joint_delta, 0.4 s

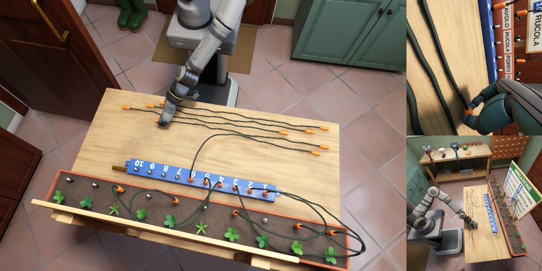R joints -57 63 -53 115 12 -4 11, 513 -43 13, 0 -57 -82, 100 -1 1, 1, tips 12 30 104, 15 50 105, 6 37 56. Torso joints 577. Base. Camera 930 255 892, -40 -12 -91, -21 98 -4

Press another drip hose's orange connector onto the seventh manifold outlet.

R573306526511444538458499t503509498i500489496m500500498 B500500500
